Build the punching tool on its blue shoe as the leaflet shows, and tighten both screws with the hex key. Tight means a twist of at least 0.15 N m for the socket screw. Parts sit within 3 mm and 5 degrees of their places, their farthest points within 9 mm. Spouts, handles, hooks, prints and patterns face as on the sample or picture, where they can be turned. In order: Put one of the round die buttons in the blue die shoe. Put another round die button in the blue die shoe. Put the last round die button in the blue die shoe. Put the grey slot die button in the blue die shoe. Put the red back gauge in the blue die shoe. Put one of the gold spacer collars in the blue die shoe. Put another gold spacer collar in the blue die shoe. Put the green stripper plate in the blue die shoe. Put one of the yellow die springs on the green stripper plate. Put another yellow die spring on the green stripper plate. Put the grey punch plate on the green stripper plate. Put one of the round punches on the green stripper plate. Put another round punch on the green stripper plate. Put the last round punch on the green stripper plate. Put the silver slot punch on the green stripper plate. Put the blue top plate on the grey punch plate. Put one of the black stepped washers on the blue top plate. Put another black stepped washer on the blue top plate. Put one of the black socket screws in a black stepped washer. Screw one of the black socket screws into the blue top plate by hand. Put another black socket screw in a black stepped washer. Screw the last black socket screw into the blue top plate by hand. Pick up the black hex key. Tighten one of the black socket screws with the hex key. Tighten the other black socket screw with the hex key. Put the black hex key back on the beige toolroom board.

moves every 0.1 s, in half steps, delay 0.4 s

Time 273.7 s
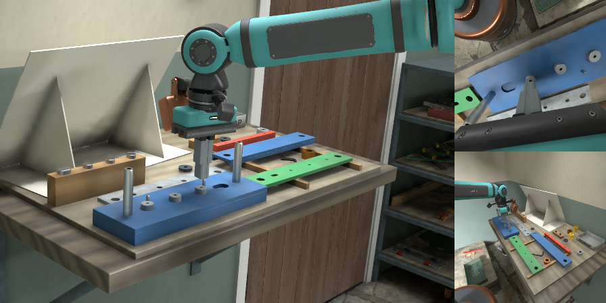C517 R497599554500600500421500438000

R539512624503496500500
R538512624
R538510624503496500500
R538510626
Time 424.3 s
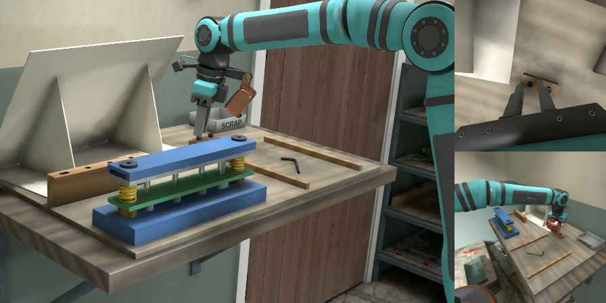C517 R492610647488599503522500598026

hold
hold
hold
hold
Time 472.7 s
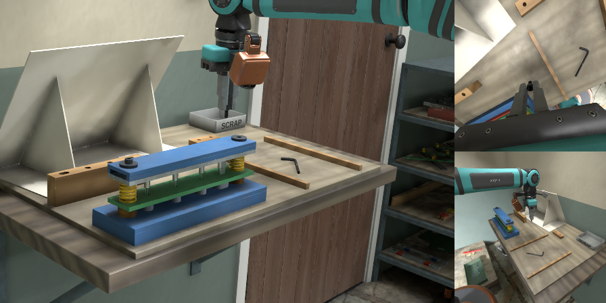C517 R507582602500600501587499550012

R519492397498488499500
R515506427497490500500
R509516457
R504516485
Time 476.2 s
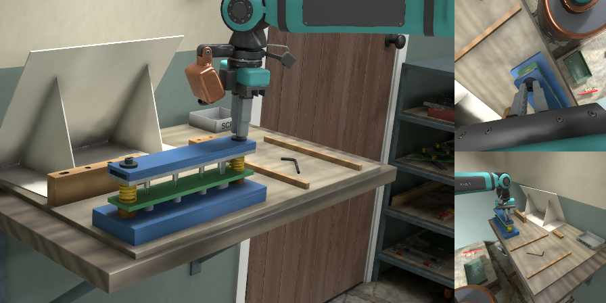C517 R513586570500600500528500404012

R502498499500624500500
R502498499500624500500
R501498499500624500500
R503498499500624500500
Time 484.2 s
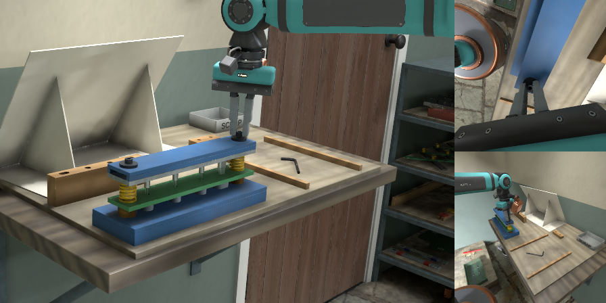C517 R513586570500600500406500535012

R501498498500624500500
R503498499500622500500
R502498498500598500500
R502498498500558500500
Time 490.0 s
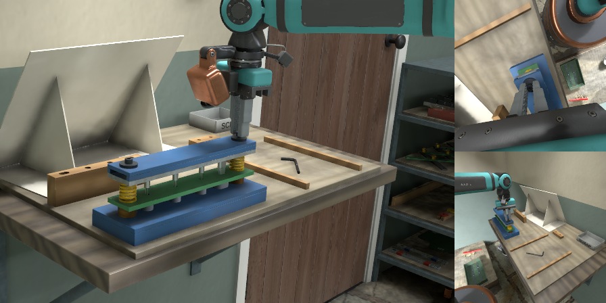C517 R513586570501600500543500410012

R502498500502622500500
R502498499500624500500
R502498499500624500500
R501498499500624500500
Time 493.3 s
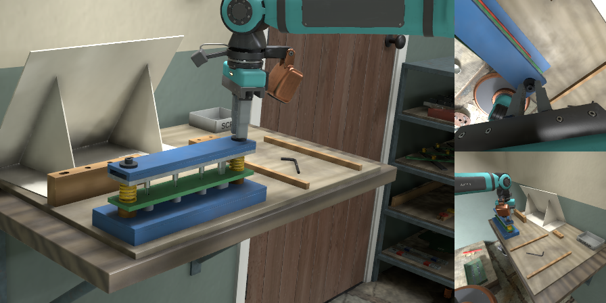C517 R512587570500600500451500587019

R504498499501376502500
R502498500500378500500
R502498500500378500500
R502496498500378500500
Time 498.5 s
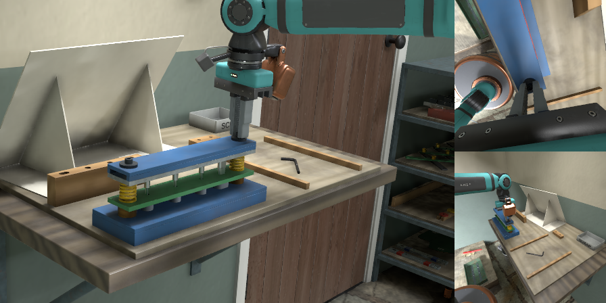C517 R512587570500600500450500587012

R502496500500538500500
hold
hold
hold
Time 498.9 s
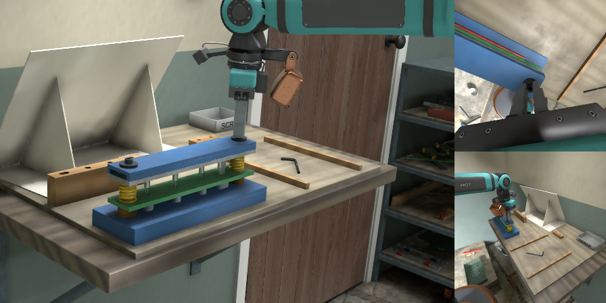C517 R512587570500600500518500598012

R504496499500500500510
R504496499500500500507
hold
hold
R501498498500476500500
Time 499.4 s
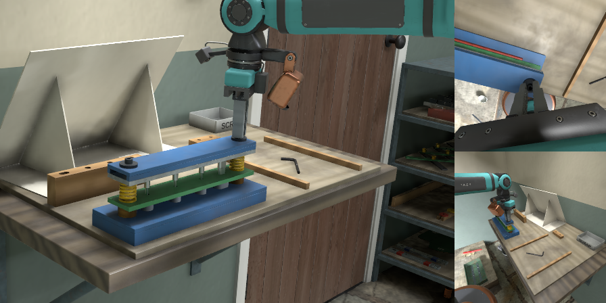C517 R512587570500600500523500597012

R501498498500434500500
R502498500500398502500
R502498500500380502500
R502498498500376500500
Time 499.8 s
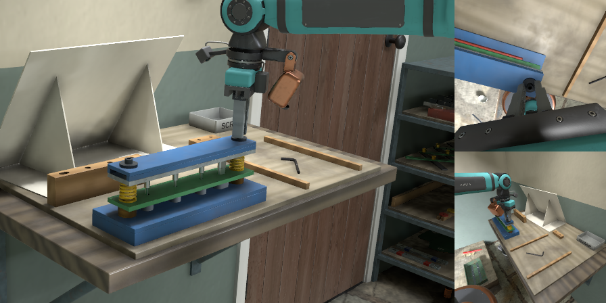C517 R513587570500600500522500598019

R503498499500376500500
R503498499500378500500
R503498500500378500500
R503498498501378502500
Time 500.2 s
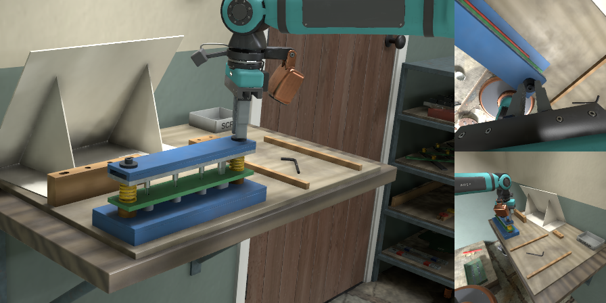C517 R513587570500600500460500592019

R504498498501376502500
R503496497501376502500
R502496500500376500500
R502498500500378500500
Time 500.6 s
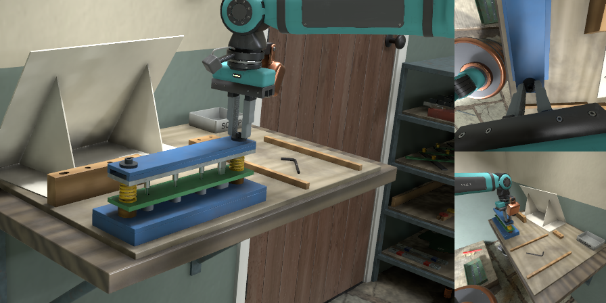C517 R512587570500600500407500536019

R503498499500378500500
R503498499499378502500
R501496498499376502500
R502498499501376502500
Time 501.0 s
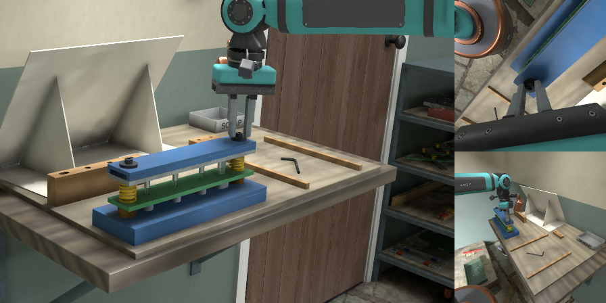C517 R513587570500600500409500459019

R504498498501378502500
R504498499500378500500
R502496500500378500500
R502498500500376500500
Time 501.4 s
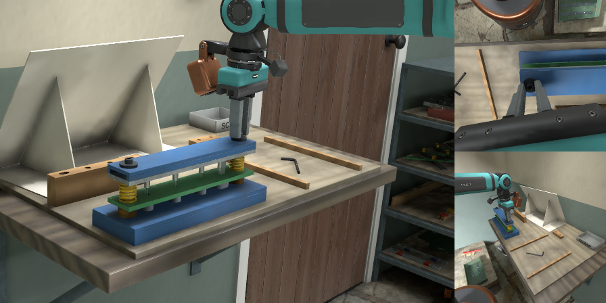C517 R512587570500600499465500406019

R503498499500376500500
R503498499500378500500
R501496499500378500500
R502496499500378500500
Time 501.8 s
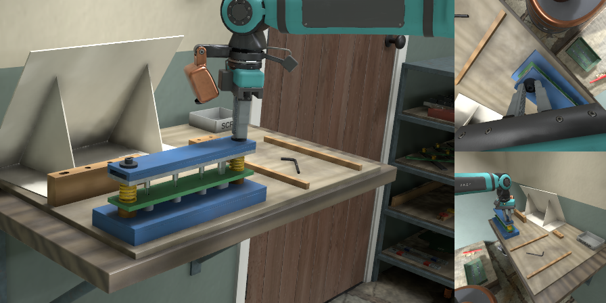C517 R512587570500600500542500409019

R504498498500376500500
R504498499500400500500
R502498500500442500500
hold
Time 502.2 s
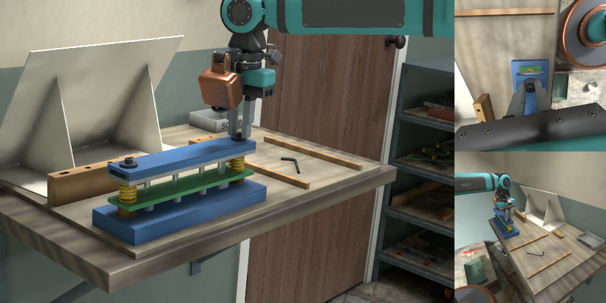C517 R512587570500600500594500466019

R502498498
R502498498500500500481
hold
hold
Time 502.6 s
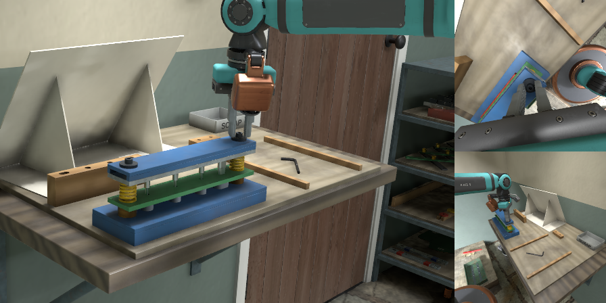C517 R513587570500600500598500520019

hold
R502498498500524500500
R502498498500566500500
R502498498500602500500
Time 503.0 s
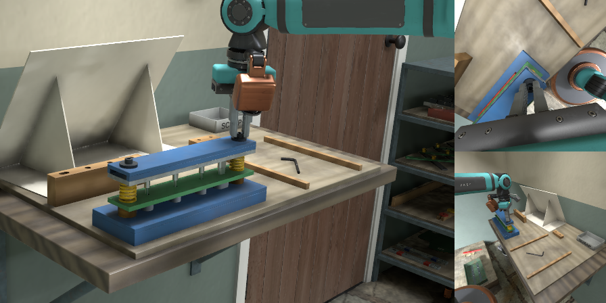C517 R513587570500600500598500521012

R502498498500620500500
R502498498500622500500
R502498499500624500500
R502498499500622500500
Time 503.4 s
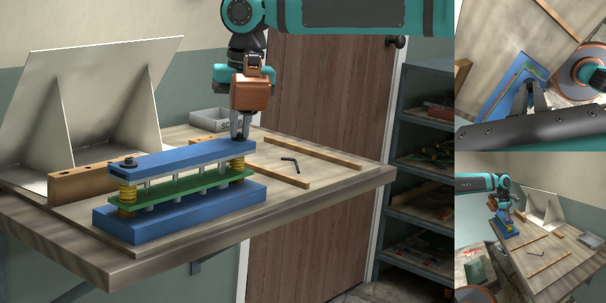C517 R513587570500600500600500496012

R501498499500624500500
R501498498502622501500
R503498499502624501500
R502498499502622500500
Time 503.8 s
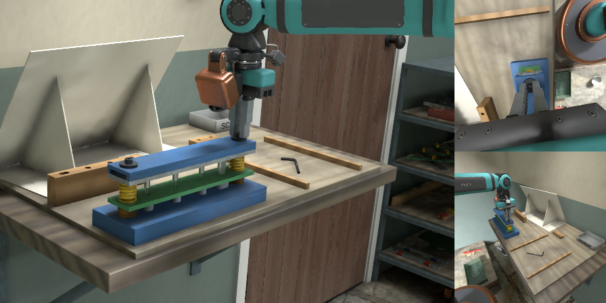C517 R513587570501600500568499426012

R502498498500624500500
R502498500500622500500
R502498499500624500500
R502498499501622502500
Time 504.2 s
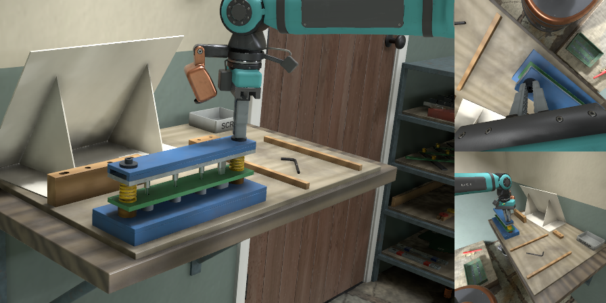C517 R513587570501600500495500400012

R501498499501624501500
R503498500500622500500
R503498499500624500500
R502498499500622500500
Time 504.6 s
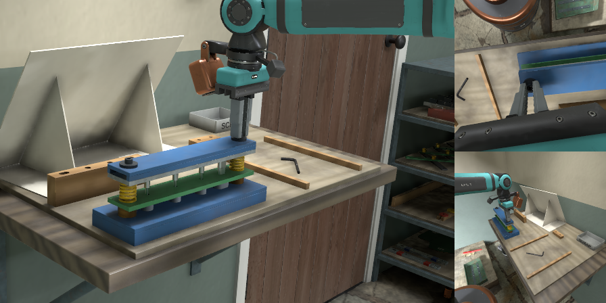C517 R513587570500600499425500433012

R502498500500624498500
R502498500500624498500
R502498499500624500500
R502498499500622500500
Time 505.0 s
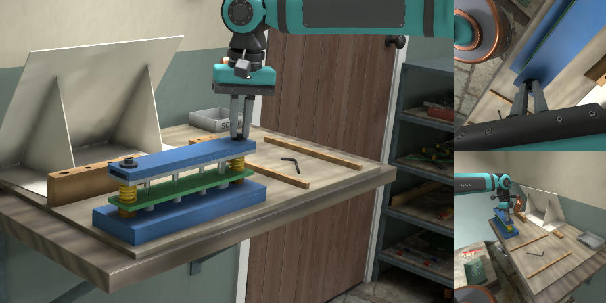C517 R513587570499600500400500506012

R501498499500622500500
R501498498500624500500
R503496499500624500500
R502496499500600500510
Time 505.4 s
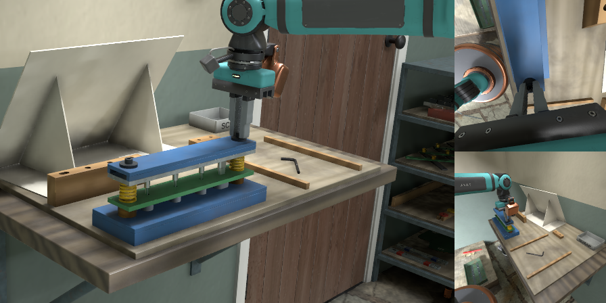C517 R513587570500600500434500575012

R502496498498558500508
hold
R502498500500504500500
hold
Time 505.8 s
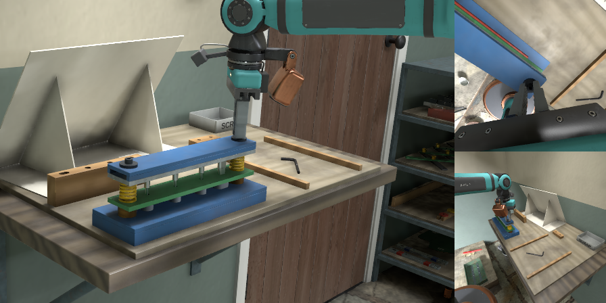C517 R513587570500600500506500600013

hold
hold
hold
R504482499
R504466501500498500500
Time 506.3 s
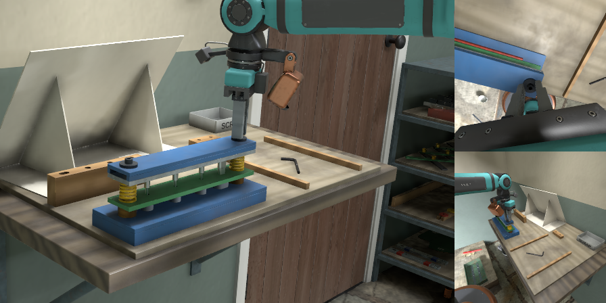C517 R512587570500600500522500597021

R512454509500488500500
R520456524500474500500
R536480544500454502500
R546508560500438502500
R553530570500428500500
R556538572500426500500
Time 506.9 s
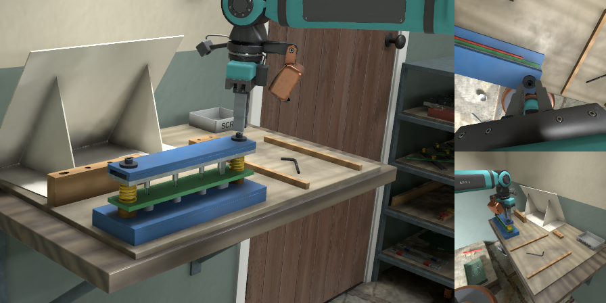C517 R513581571500600500518500598021

R556542573502424500500
R554542573502424501500
R554542572503424499500
R555544573503424499500
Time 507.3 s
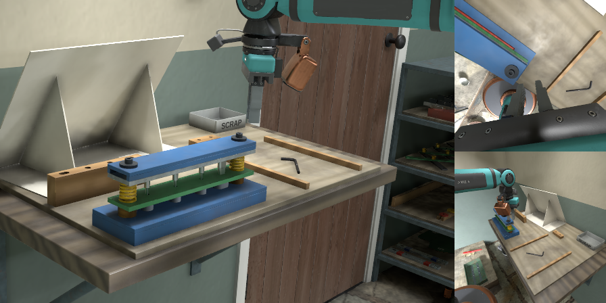C517 R521583582500600499479501598021

R555544573503424500500
R554544574503424500500
R555544574502426499500
R555546572502426499500
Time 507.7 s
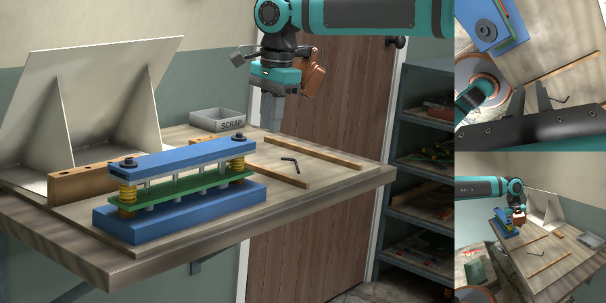C517 R531591596500600499435500576021

R552552566502430499500
R545556559502438499500
R531550540502458500500
R517538522502476500500
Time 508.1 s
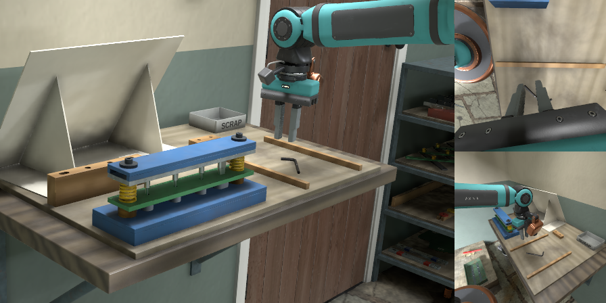C517 R541600609500600499407500538021

R506520506
hold
R502500498
hold
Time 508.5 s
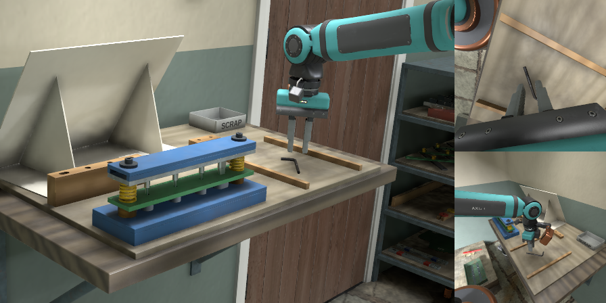C517 R548610619500600499400500503021

hold
R500510498
R500524498
R500530498
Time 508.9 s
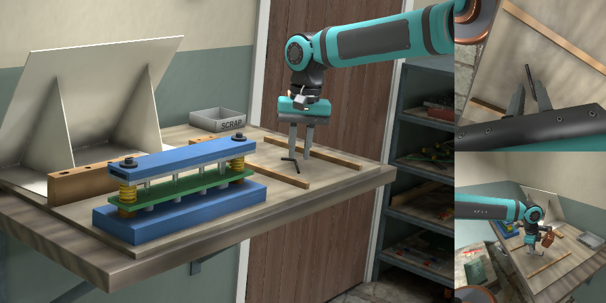C517 R548611620500600500400500501021

R502528498
R502516498
hold
hold
R500498498500500500479
